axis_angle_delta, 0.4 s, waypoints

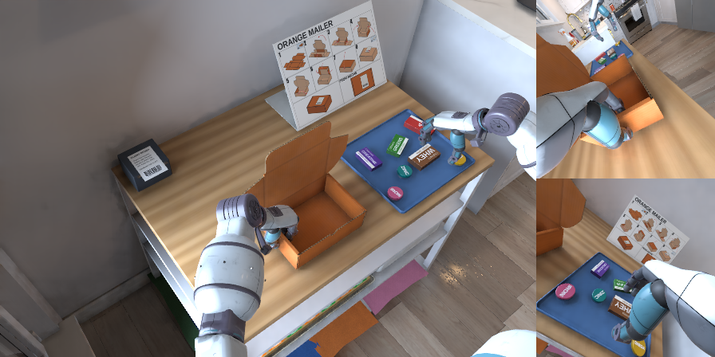R 602 -431 928, 1 -1 -100, 100 3 1, 78, tips 21 9 153, 30 107 155, 6 107 154. L 678 101 836, 1 1 -100, -4 100 1, 3, tips 23 -46 152, 32 -69 154, 6 -71 153. Base. Camera 163 546 1996, 48 -38 -79, -60 -80 1

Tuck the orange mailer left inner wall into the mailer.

right position: 0.0 0.1 0.0; rotation: -0.02 0.13 0.99 0.9; gripper: 7.9; thumb: 0.0 0.0 0.0; index: 0.1 0.0 0.0; middle: 0.0 0.1 0.0
left position: 0.0 0.1 -0.5; rotation: -0.56 0.82 0.13 0.7; gripper: 0.0; thumb: 0.2 -3.1 -1.3; index: -0.3 2.0 -0.9; middle: 0.0 0.9 -0.4
base: 6.1 -3.2 0.0
